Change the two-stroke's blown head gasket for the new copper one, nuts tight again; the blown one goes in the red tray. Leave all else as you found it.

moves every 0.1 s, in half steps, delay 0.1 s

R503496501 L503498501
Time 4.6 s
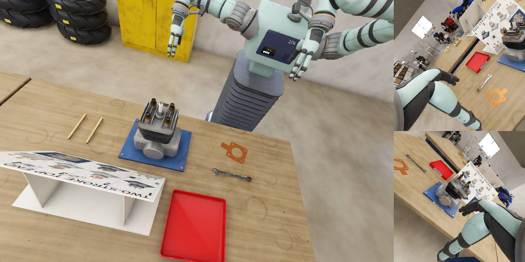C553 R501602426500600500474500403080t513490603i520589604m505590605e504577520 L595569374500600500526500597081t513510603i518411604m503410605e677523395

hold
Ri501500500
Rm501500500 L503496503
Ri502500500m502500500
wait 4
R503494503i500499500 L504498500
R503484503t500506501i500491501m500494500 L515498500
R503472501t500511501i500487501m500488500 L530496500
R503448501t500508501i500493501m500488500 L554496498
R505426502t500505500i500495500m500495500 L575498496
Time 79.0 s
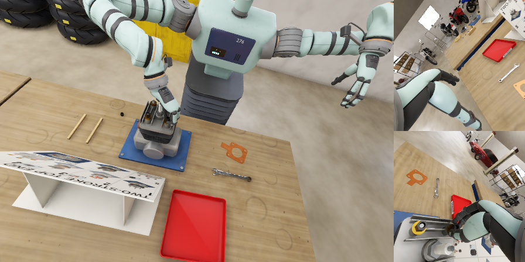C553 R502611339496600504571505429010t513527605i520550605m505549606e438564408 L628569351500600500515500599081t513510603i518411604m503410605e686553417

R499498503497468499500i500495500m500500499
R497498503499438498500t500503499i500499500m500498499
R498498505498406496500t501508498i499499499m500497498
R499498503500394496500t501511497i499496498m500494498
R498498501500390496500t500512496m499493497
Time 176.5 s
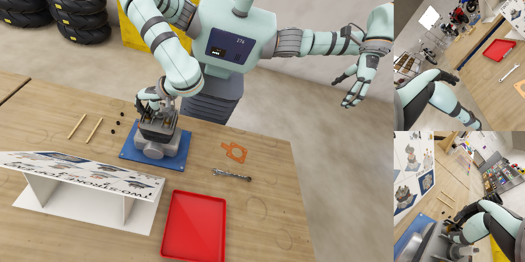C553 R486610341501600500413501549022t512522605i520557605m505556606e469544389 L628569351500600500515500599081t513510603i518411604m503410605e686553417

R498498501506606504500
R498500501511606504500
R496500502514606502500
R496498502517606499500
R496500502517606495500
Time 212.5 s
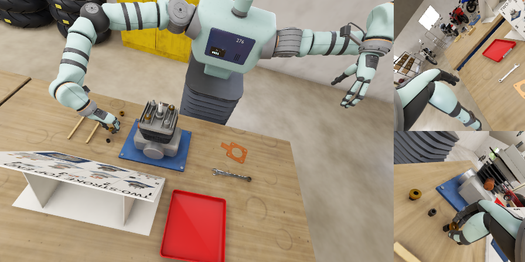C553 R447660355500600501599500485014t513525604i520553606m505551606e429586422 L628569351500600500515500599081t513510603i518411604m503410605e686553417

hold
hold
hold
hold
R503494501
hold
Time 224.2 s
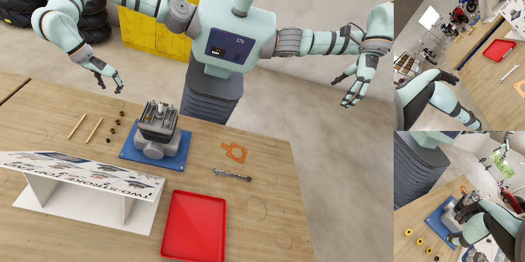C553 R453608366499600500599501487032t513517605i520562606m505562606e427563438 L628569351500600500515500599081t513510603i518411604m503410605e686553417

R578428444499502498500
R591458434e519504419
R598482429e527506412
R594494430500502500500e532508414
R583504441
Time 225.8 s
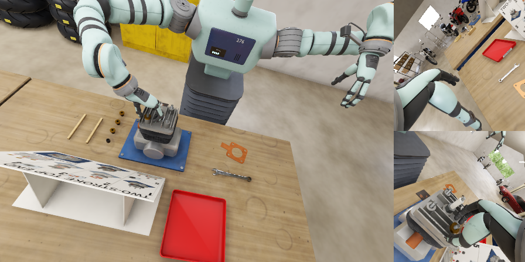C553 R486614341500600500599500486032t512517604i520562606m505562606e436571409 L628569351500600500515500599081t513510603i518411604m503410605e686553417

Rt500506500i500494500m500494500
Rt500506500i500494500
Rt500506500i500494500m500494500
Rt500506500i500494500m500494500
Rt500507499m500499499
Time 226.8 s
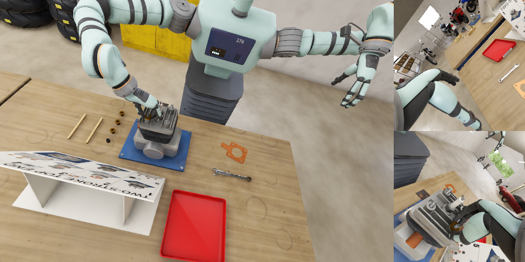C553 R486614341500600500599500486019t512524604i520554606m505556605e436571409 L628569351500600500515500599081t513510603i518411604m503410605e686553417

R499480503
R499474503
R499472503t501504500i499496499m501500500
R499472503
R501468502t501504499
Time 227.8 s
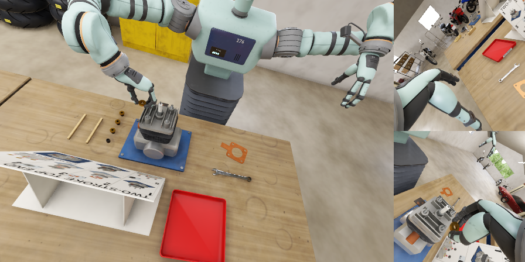C553 R479599341500600500599500486016t512524604i521552606m505553605e436565411 L628569351500600500515500599081t513510603i518411604m503410605e686553417

R395502509
R388518510
R394536507
R414556507m500499500
R437574506t502506499i499495499m500498500
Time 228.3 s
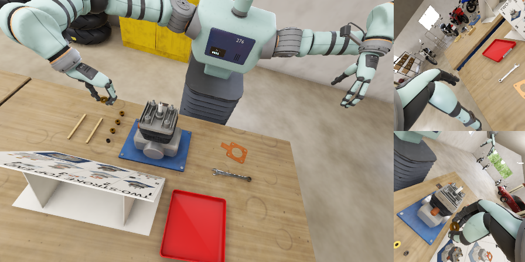C553 R453605343501600500599499486016t512524604i521552606m505553605e434566415 L628569351500600500515500599081t513510603i518411604m503410605e686553417

R462588504
R482596504t502507498i499494498m500498499
R493598503
R499598503t501507498
R502598504
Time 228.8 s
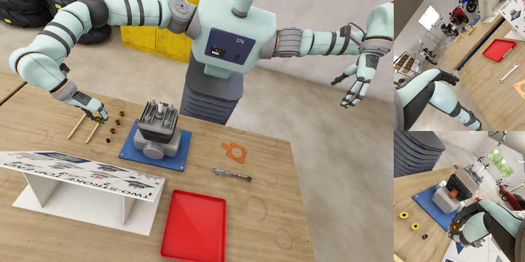C553 R445634343500600500599500486014t513524604i521552606m505551604e433579414 L628569351500600500515500599081t513510603i518411604m503410605e686553417

R502596504
R503590501
R501580502
R501556502
R503530501
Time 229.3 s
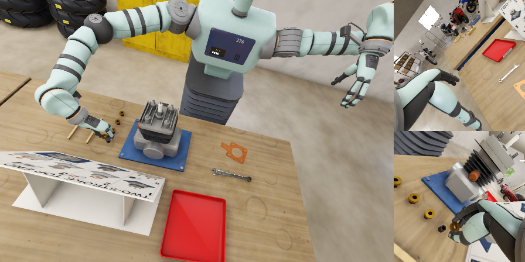C553 R445658343500600500599500486014t512524604i521552606m505552604e435591411 L628569351500600500515500599081t513510603i518411604m503410605e686553417

R502512504
hold
hold
hold
R502502505
R504506509
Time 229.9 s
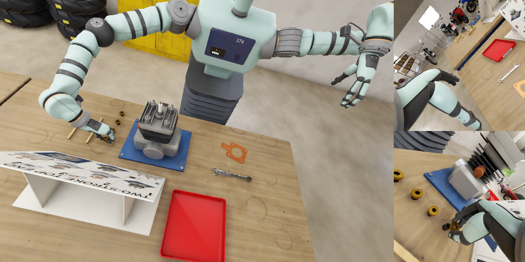C553 R445660343500600500599500486014t512524604i521552606m505552604e436592410 L628569351500600500515500599081t513510603i518411604m503410605e686553417

R505508511
R504508509
R502506505
R502506504
hold
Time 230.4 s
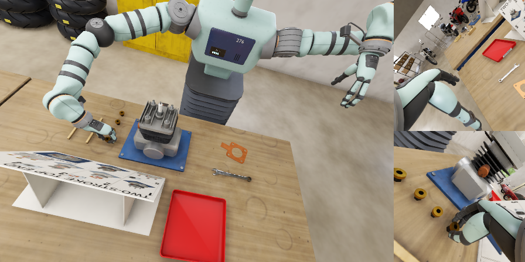C553 R446663345500600500599500486014t512524604i521552606m505552604e435593412 L628569351500600500515500599081t513510603i518411604m503410605e686553417

hold
R501498502t502505499i499495499m500499500
R501498502500498500500t501502500i500498500m500499500
Rt500499500i500501500m500501500
R501496502500498500500t500499500i500501500m500502500
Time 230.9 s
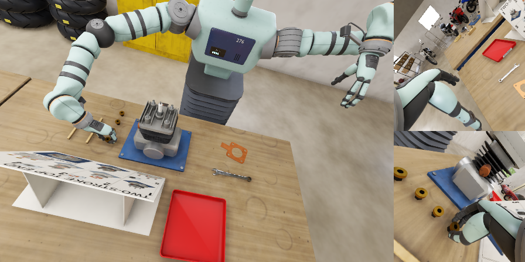C553 R446663345500600500599500486015t512524604i521552606m505551604e435593412 L628569351500600500515500599081t513510603i518411604m503410605e686553417

R501494502500498500500t500498500i500502500m500503500
R501490502500498500500t500498500i500503500m500503500
R501480502t500495500i500507499m500506500
R501466502t500490500i499512499m500510500
R502442504500496500500t500492500m500509501
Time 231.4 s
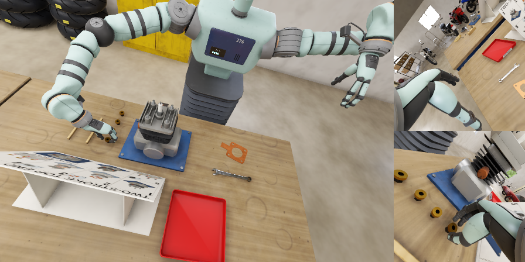C553 R446659345500600500599500488029t512518604i521560605m505559604e435591412 L628569351500600500515500599081t513510603i518411604m503410605e686553417

R502422504500488500500i499506500m500506501
R501416502500466500500t501498500
R501420502500440500500m500502500
R503422501502416499500
R503422501502402499500
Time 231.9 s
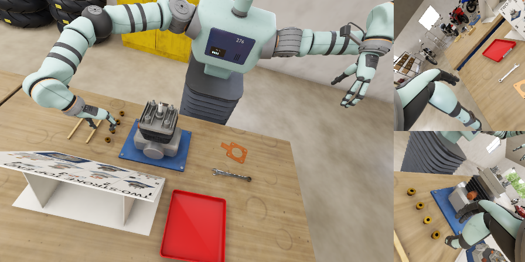C553 R446640345500600499597500523040t513513604i520566605m505565605e436582408 L628569351500600500515500599081t513510603i518411604m503410605e686553417

R503422501500398500500
R503422501501396502500
R503420501501396502500
R503420503501396502500
R506424504501394502500
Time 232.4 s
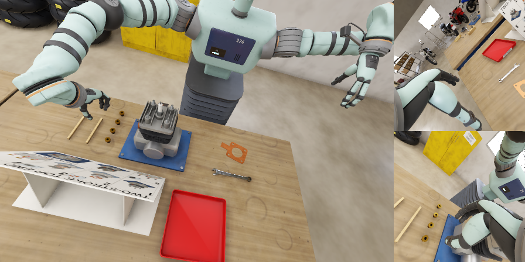C553 R446617345501600499526501597040t513513604i520566605m505566605e453561392 L628569351500600500515500599081t513510603i518411604m503410605e686553417

R509430505503394501500
R516440506503396503500
R526448504501396502500
R535458504500396500500
R544468505500398500500
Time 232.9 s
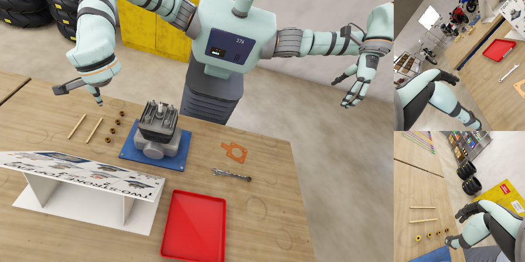C553 R452602345500600500431500573040t513513604i520566605m505566605e455541399 L628569351500600500515500599081t513510603i518411604m503410605e686553417

R554476504500398500500
R563484505500398500500
R568492505500398500500
R572496505500398500500
R572498505501398497500
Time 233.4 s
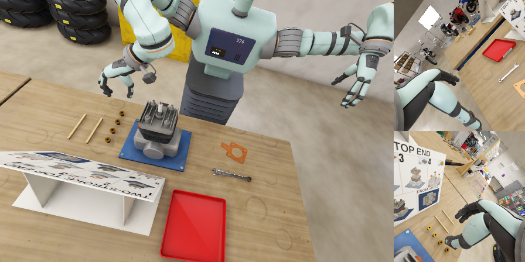C553 R468599346499600500400499491040t513513604i520566605m505566605e452535408 L628569351500600500515500599081t513510603i518411604m503410605e686553417

R572498505501400497500
R572498505499400498500
R570498506501400497500
R562500506501410497500
R553506505501424497500
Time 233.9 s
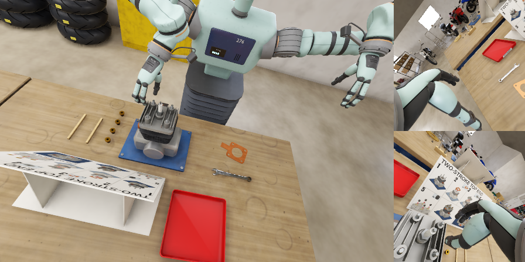C553 R488599347499600500452500412040t513513604i520566605m505566605e445537416 L628569351500600500515500599081t513510603i518411604m503410605e686553417

R537528504501448497500
R521548502500472496500
R507556501500488496500
R501554502
R499542503
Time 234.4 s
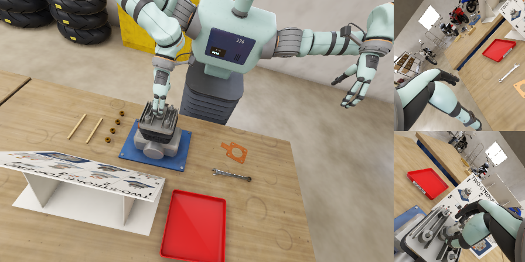C553 R496610348500600500486500401040t513513604i520566605m505566605e442543415 L628569351500600500515500599081t513510603i518411604m503410605e686553417

R496530502
R499524503
R499520503
R499510503
R499502503
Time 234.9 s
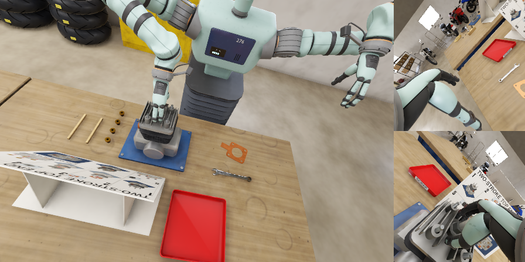C553 R495618348500600500485500401040t513513604i520566605m505566605e441547412 L628569351500600500515500599081t513510603i518411604m503410605e686553417

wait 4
R498498501
hold
R499498503
hold
hold
Rt500503500i500497500m500497500
Rt500505500i500495500m500495500
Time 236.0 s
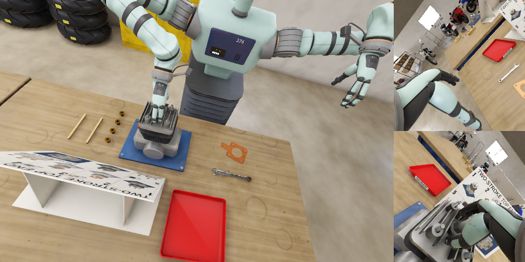C553 R495618348500600500485500401040t513513604i520566605m505566605e441547412 L628569351500600500515500599081t513510603i518411604m503410605e686553417

R499496503498498501500t500505500i500495500
Rt500505500i500495500m500495500
R499498503500500500500t500504500i500495500m500495500
Rt500501500i500495500m500495500
R501496502t500499500i500495500m501495500
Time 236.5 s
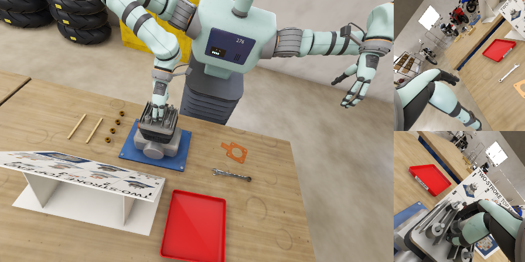C553 R495618348500600500486500401027t513518605i520558605m505558605e441547412 L628569351500600500515500599081t513510603i518411604m503410605e686553417

R501494502i500495500m501495500
R499492503t500507499i500498499m500498499
R499486503t501519496i499495498m499494497
R500478504t502528491i498490496m499490495
R499472503t502527490i498488496m500489495
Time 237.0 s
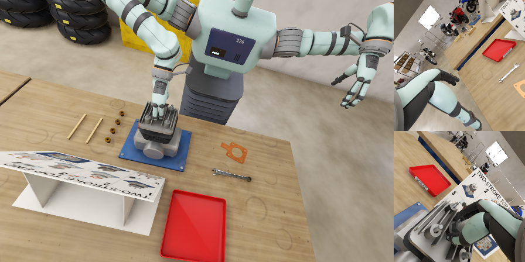C553 R495617348500600500486500401023t514520605i520555605m505556605e441547413 L628569351500600500515500599081t513510603i518411604m503410605e686553417

R501464502t501527490i498486495m500486494
R499454503t501526491
R499450503i498486496
R501452502
R501456502
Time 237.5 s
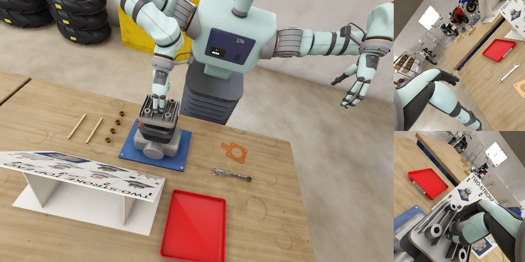C553 R495606348500600500486500401021t514521605i521555605m505556605e441543416 L628569351500600500515500599081t513510603i518411604m503410605e686553417

R496462502
R488466503
R475468507500502500500
R448478510500504500500
R423490514500506500500
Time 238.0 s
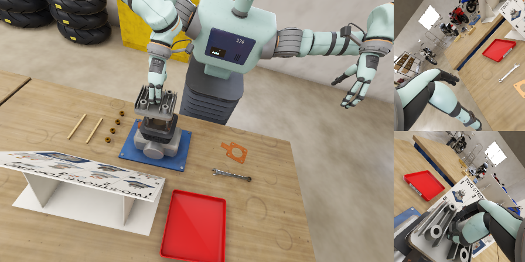C553 R489598349500600500484500401021t514521605i521554605m506556605e438543423 L628569351500600500515500599081t513510603i518411604m503410605e686553417

R409494516500506500500e472518560
R401494517501508502500
R400494516501508502500
R402494515500508500500
R402494517498508501500
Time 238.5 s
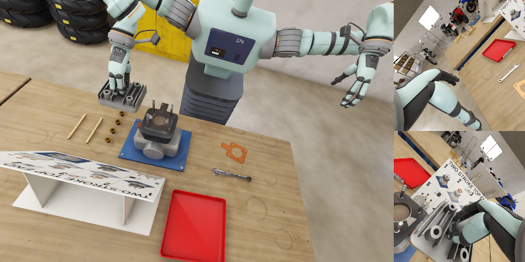C553 R461599352501600500477500403021t513521605i521554605m506556605e431550441 L628569351500600500515500599081t513510603i518411604m503410605e686553417

R402494517499508503500
R402500517501508502500
R404508516501508502500
R410524513501510502500
R419540514500510500500
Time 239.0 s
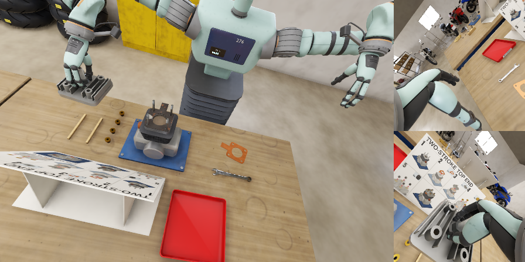C553 R436601355500600500471500404021t513521605i521554605m506556605e428555450 L628569351500600500515500599081t513510603i518411604m503410605e686553417

R431558513498508501500
R448572510499508503500
R467584506501510502500
R485590505500508500500
R497594503498506501500
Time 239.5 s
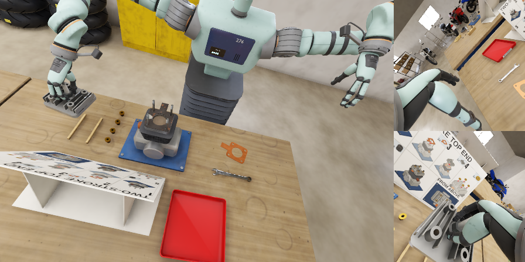C553 R421622357500600501462501407021t513521605i521554605m506556605e428557451 L627569351500600500515500599081t513510603i518411604m503410605e686553417

R503594501498506501500
R505594502500506500500
R505590502500506500500e500516445
R507572501e501518452
R507550501498502501500e501518462
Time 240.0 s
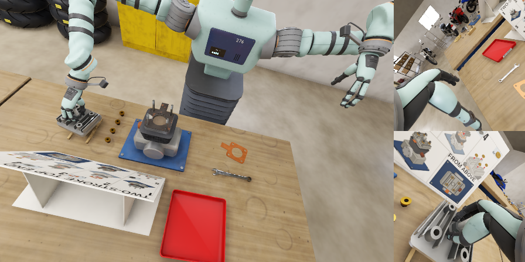C553 R420651357500600500457500410021t513521605i521554605m506556605e427562438 L627569351500600500515500599081t513510603i518411604m503410605e686553417

R505532502e500516476
R505516502500502500500t504527490
R505510502
R505506502
R503502503
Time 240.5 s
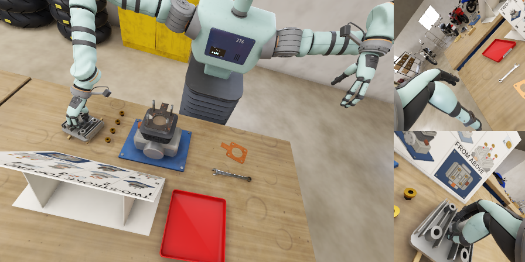C553 R420657357500600500456500410021t513521605i521554605m506556605e427564434 L628569351500600500515500599081t513510603i518411604m503410605e686553417

hold
hold
R503506501t502514496i499493498m499493497
Rt500501500i500500501m500499500
R503504503500502500500t500499500i500501500m500501500
Rt500499500i500502500m501502500
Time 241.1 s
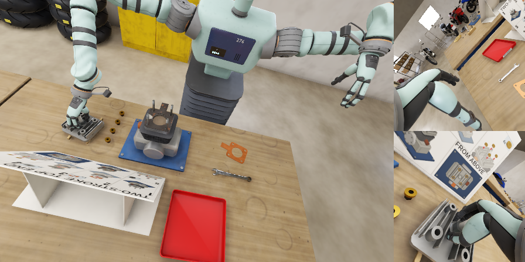C553 R420658357500600500456500410023t513520605i521555606m505557605e427565434 L628569351500600500515500599081t513510603i518411604m503410605e686553417

R501496502500502500500t500498500i500502499m500502500
R502490504t500498500i500503500m500502500
R502482504500502500500t500493500i500509500m500508500
R501474502500504500500t500493500i499510500m500508500
R503462501t500495500
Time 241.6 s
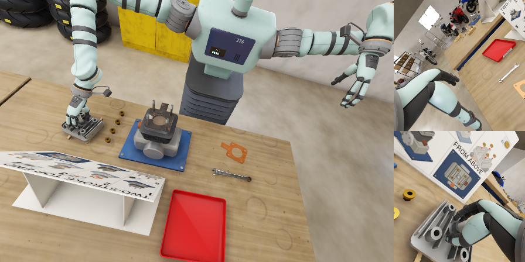C553 R420656357500600500454500411034t513515605i521561605m506563605e427564435 L628569351500600500515500599081t513510603i518411604m503410605e686553417

R503452501500502500500
R501446502i500501500
R499444503500502500500
R501452502
R501458502502498499500
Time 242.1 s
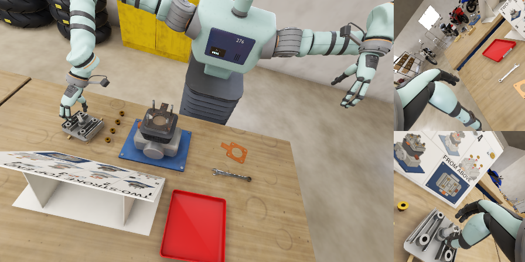C553 R420643357500600500452499412043t513511605i520567605m505567605e427560441 L628569351500600500515500599081t513510603i518411604m503410605e686553417

R505442502504498498500
R513422505507502495500
R531420515517516488500
R550430524527532482500
R568444531535546471500
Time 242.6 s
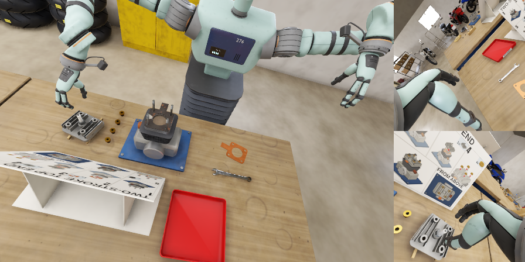C553 R425626360507599509445511417043t513511605i520567605m505567605e428557447 L628569351500600500515500599081t513510603i518411604m503410605e686553417

R580456537540554463500
R581462541539558459500
R579462542533558457500e506484484
R570466539525550458500e504488498
R556472532519542463500
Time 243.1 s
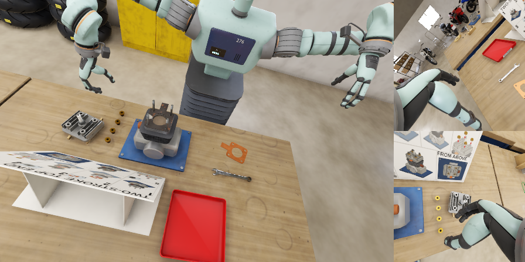C553 R448614371550583525427556462043t513511605i520567605m505567605e429553442 L628569351500600500515500599081t513510603i518411604m503410605e686553417

R538482522512530473500
R524490514506518484500
R510494509503508492500
hold
R501498502
